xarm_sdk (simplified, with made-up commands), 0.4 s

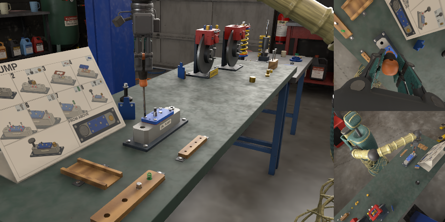R 750 238 242, 0 1 -100, 49 -87 0, 31. Camera 326 1094 453, 35 -87 -36, -93 -38 0
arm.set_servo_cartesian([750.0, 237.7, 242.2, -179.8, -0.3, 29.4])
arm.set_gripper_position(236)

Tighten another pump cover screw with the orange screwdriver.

arm.set_servo_cartesian([751.5, 235.1, 240.9, -180.0, -0.3, -19.8])
arm.set_gripper_position(174)
